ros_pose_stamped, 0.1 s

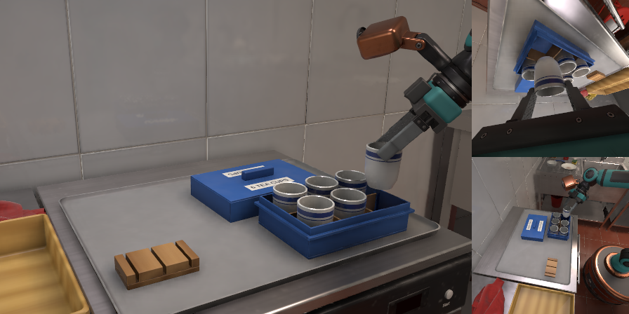R 678 110 998, 28 59 -75, -90 43 1, 56. Camera -2 487 1211, 94 -18 -30, -18 -98 2
pose: {position: {x: 0.6777, y: 0.1103, z: 0.9983}, orientation: {x: -0.497, y: 0.793, z: 0.189, w: 0.296}}
gripper: {position: 0.0561}

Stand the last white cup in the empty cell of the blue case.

pose: {position: {x: 0.6776, y: 0.1102, z: 0.9949}, orientation: {x: -0.497, y: 0.793, z: 0.189, w: 0.296}}
gripper: {position: 0.0510}
